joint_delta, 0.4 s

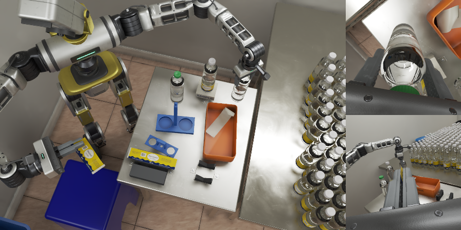R joints 99 56 -83 82 -4 64 -74, 487 -144 445, 0 100 0, 100 0 0, 2. L joints 120 75 -122 71 -82 90 -6, 421 556 169, -1 0 -100, 0 -100 0, 58. Torso joints 485. Base. Camera 932 -62 1393, -38 20 -90, 47 88 0

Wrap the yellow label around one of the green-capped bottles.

R500502500501500499500498 L563469551474502612510490
